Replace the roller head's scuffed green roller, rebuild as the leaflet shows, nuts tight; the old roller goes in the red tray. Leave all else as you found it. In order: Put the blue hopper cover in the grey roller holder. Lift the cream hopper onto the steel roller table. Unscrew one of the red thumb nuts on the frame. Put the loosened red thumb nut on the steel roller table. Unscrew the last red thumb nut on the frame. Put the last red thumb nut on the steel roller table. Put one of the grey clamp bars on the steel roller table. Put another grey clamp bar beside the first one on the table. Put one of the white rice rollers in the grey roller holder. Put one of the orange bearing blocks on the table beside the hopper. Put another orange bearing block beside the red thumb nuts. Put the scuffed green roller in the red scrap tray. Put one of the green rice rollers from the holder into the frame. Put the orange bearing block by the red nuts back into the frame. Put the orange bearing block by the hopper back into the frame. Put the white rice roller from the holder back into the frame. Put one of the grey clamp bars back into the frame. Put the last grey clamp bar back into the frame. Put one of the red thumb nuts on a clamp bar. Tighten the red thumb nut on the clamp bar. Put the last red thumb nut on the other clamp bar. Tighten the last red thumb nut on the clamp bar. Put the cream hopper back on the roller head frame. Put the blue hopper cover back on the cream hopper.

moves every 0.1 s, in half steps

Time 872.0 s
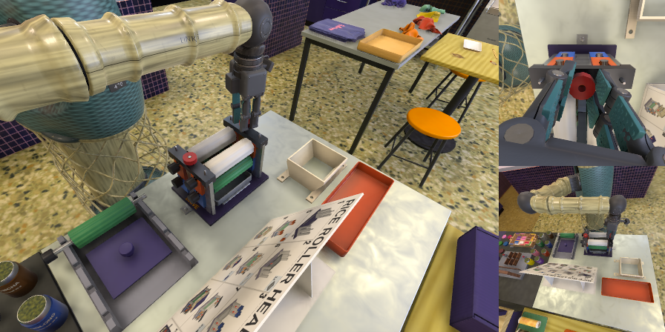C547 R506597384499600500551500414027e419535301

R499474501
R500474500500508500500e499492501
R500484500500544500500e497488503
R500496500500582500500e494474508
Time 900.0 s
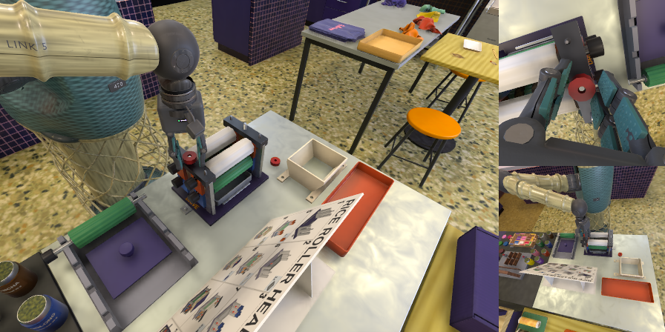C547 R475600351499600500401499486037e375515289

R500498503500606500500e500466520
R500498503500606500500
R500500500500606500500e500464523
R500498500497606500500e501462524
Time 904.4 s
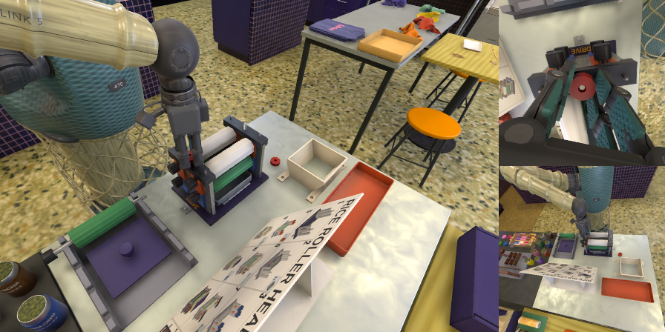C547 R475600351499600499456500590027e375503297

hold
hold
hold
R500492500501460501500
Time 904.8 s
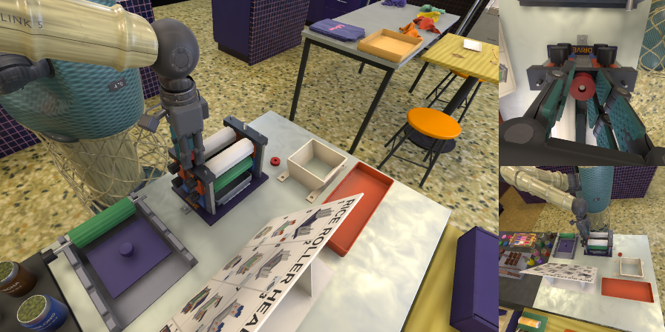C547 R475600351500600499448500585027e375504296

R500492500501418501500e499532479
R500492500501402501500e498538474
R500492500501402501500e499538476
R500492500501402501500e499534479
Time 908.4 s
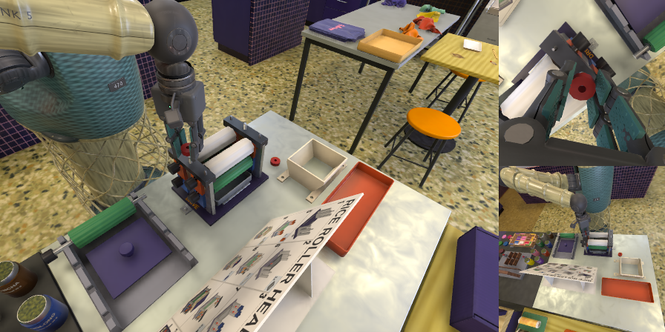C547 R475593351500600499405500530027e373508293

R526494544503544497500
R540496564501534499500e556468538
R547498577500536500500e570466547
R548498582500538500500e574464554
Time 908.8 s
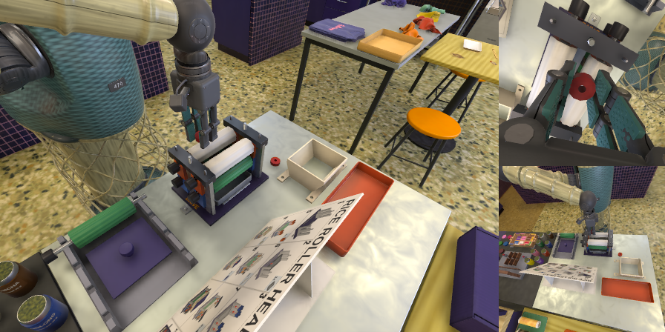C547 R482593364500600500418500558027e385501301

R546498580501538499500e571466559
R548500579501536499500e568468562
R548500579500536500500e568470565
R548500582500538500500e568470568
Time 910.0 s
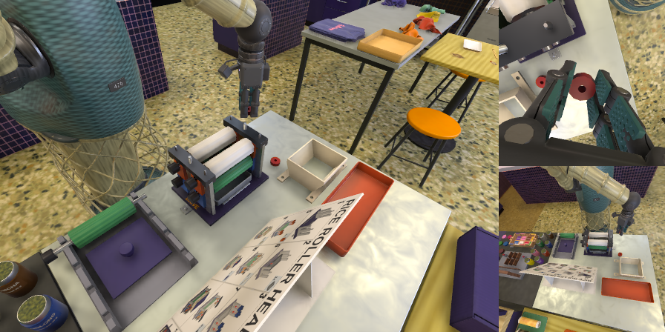C547 R508607408500600500490500599027e426489344

R510588516499538499500
R507588513500536500500
R504588510500536500500e544520541
R501580504501534499500e539520535
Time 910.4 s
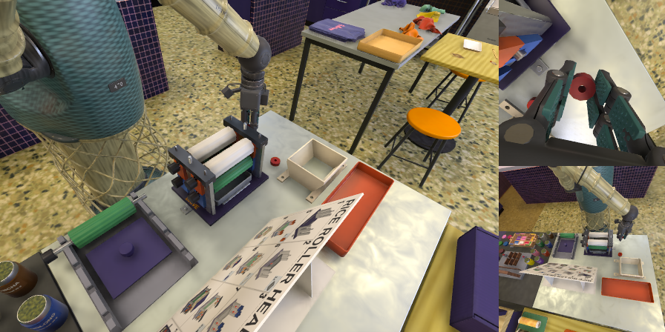C547 R510627411500600499518501598027e436493353

R500564500501526499500e529514527
R499536499500516500500e518510516
R500512500
hold
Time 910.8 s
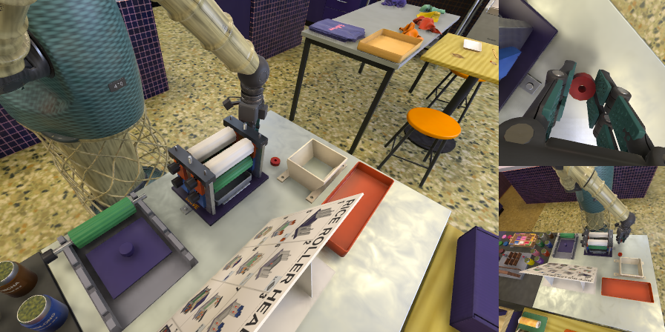C547 R510636411500600500531500595027e440496357

hold
hold
hold
R499514501
R499530501
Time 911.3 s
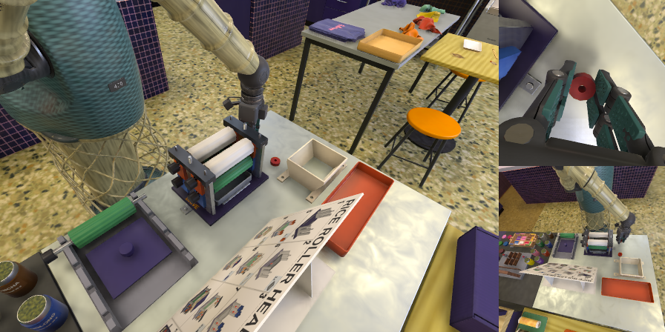C547 R510636411500600500531500595027e441496357

R499528501
R500516500500498500517
R499506501
R500502500
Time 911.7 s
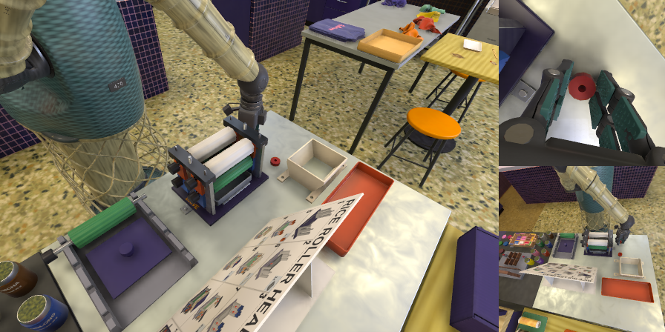C547 R510641411500600500530500595042e443498358

hold
R500500500
hold
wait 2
R500482500
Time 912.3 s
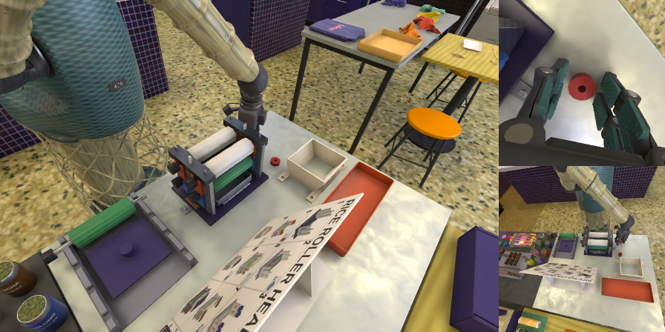C547 R510641411500600500530500595044e443498358

R500460500499502499500e479480493
R499430499497508494500e462456501
R499408496496516490500e445434514
R500394494496520487500e435424521
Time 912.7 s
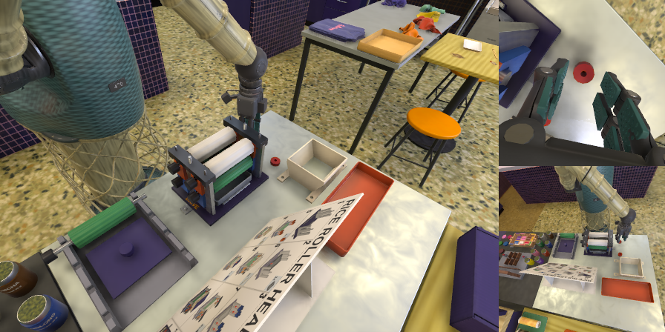C547 R510627410504600498536501593044e435489359

R500394492493520487500e430428523
R499394484493520487500e429432521
R498396477495520489500e427438520
R497404459492520489500e428444514
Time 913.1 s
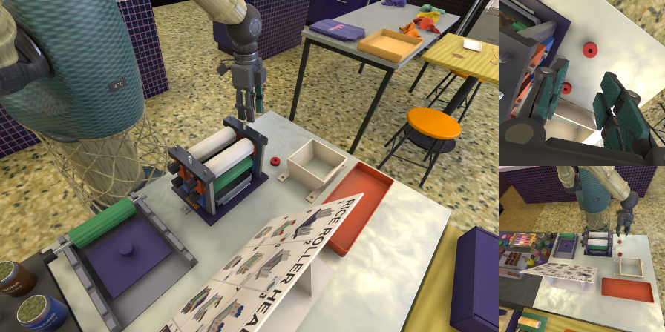C547 R510607408512599493548500588044e419474364

R496418441492520489500
R493442418492520489500
R492464405492520489500
R493490418490520490500e469480508
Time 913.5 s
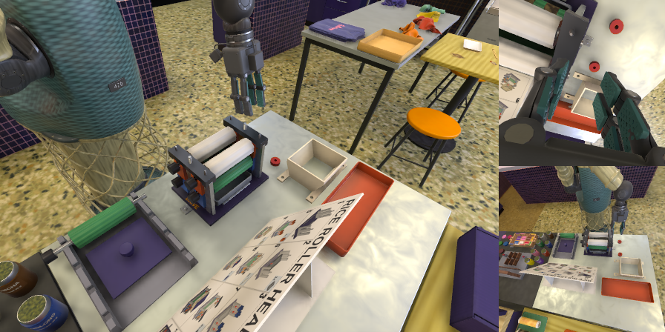C547 R508591390520597484562500578044e405465364

R495510443490516493500e490488518
R499512470e500494520
R500504492499502499500e500496511
R499500499499502499500e500498506
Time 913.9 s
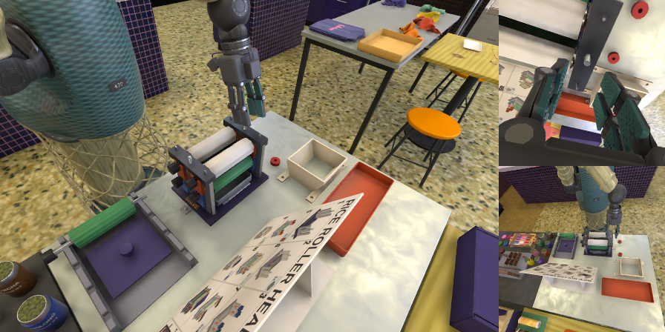C547 R508592383522595479568501574044e404464366

Re500500503
hold
hold
hold
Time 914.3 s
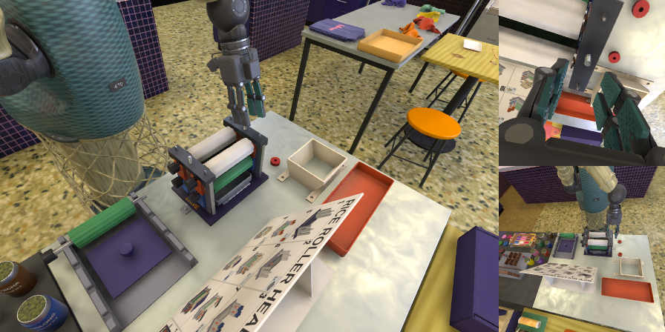C547 R508593382522595478568501573044e404464367

R500530503
R500558503501498501500
R503554503
R503530500500500500500
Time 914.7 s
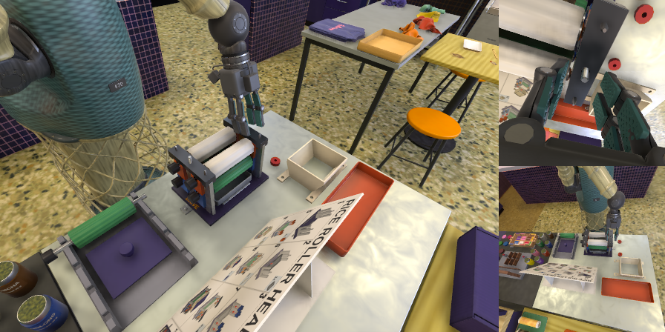C547 R508601383522595479567501574044e409466369

R497510500
hold
hold
R500500500500500500460
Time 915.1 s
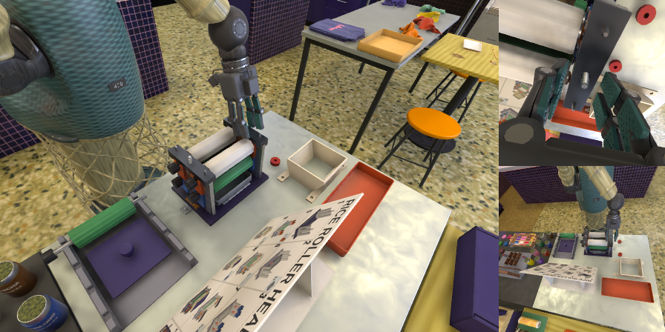C547 R508603383522595479568501574044e410466370

R500500500500500500460
R500498500500500500460
R500500500500500500470
hold
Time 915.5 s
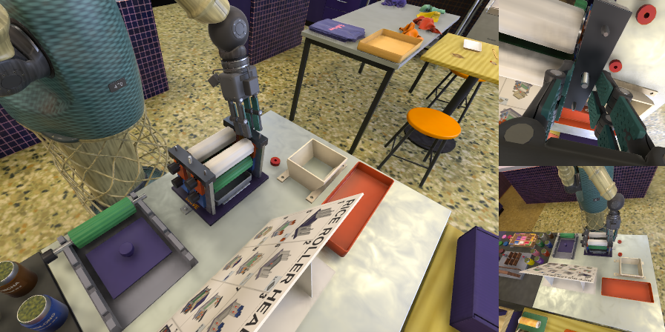C547 R508603383522595479568501574029e410466370

hold
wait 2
R501484501
R501466501e479494484
R499448501e471490478
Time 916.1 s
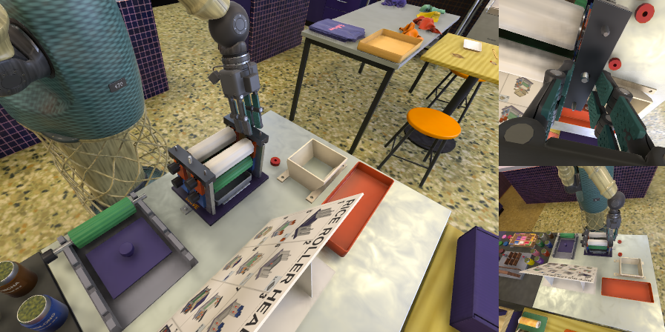C547 R508599383522595479568501574029e408465369

R501444504
R521458527
R537478550
R530492540
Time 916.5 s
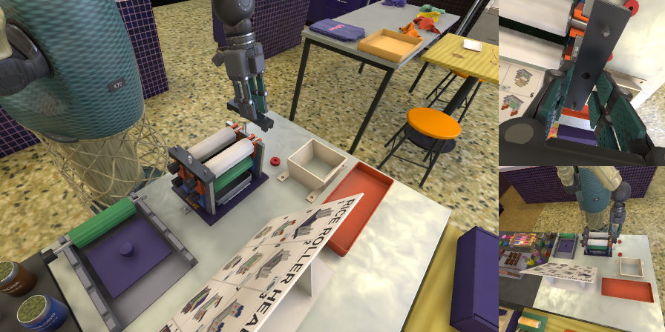C547 R510591386522595479568501574029e407464370

hold
hold
hold
hold
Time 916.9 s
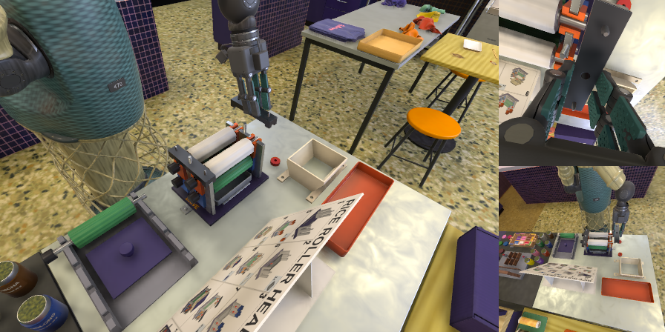C547 R513590390522595479568500574029e408464371

hold
R500498503
hold
R501500501
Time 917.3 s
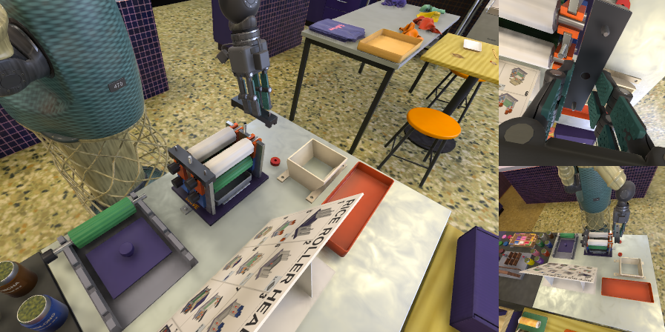C547 R513591390522595479568501574029e408464372

R501500501
hold
hold
Re502508476
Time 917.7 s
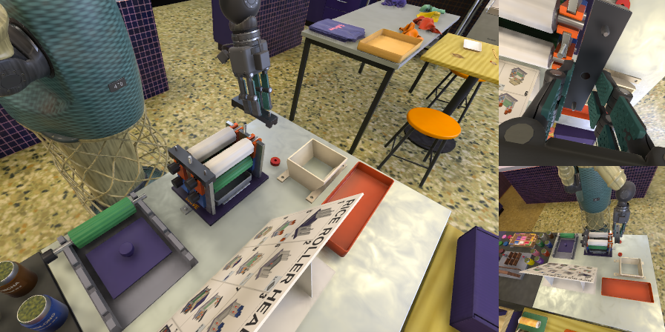C547 R513591390522595479568501574029e408464372

Re505518448
Re507526432
R499500499e509532428
Re510536427
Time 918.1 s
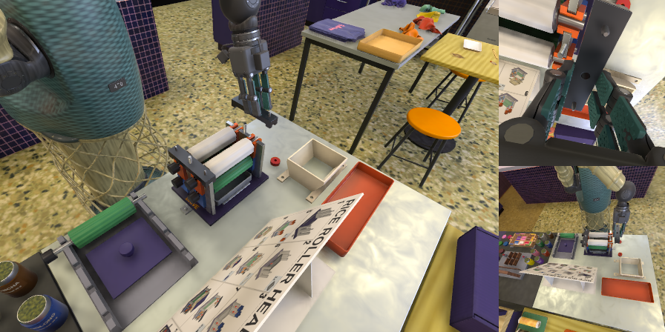C547 R513591390522595479568501574029e409469359

Re511538428
Re508532445
hold
hold
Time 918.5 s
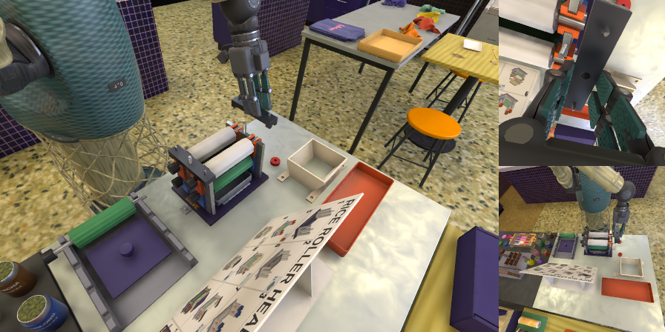C547 R513591390522595479568501574029e411476348

hold
R518530527
R537560550e568526542
R547578563e582534551
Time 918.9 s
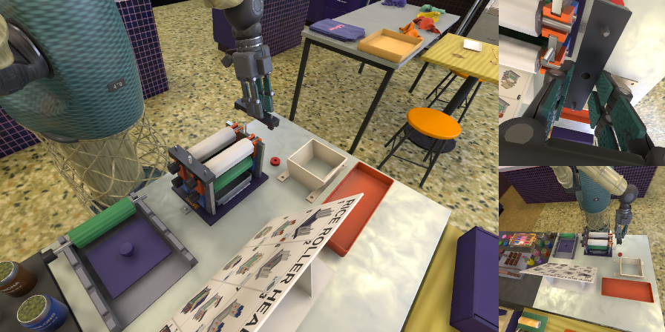C547 R517597395522595479568501574029e418478353

R545580562e580536554
R540578556e575540555
R539578555e572544552
R541580555e570546552
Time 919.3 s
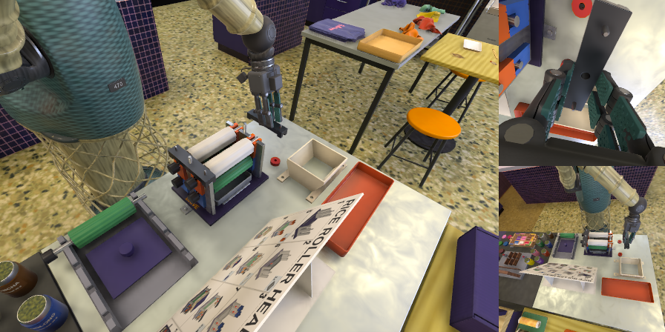C547 R525612406522595479568501573029e435487364

R539580552e565548554
R527570540e553544544
R518556524e538534530
R507530510e520518515
